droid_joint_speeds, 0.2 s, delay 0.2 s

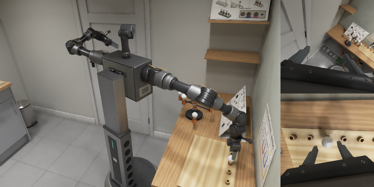R joints 76 94 -121 64 -49 19 -58, 184 -803 105, 0 0 -100, -82 -57 0, 63. L joints 67 110 -47 112 -50 43 -92, 389 508 519, 59 -59 -56, -64 -76 13, 110. Torso joints 872. Base. Camera -938 -1142 1186, 60 62 -50, 70 -72 -5

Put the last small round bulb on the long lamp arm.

[-0.13, -0.10, -0.22, -0.04, 0.38, 0.14, 0.20, 0.43, 0.00, 0.00, 0.00, 0.00, 0.00, 0.00, 0.00, 0.00, 0.000, 0.000, 0.000, 0.00]
